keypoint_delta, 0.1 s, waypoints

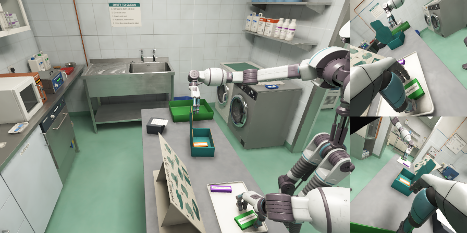R 162 697 1351, 0 99 -15, -4 -15 -99, 119, tips 22 -14 152, 30 129 154, 6 130 155. L 335 812 549, 0 100 2, 33 2 -95, 67, tips 21 -14 153, 30 -102 155, 6 -101 154. Base. Camera 843, 0 50 87, 100 -1 0

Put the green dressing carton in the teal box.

R502500500497500500496500500t500500500i500500500m500500500 L492506494506500497494500503t500499500i500501500m500500500 B500500500
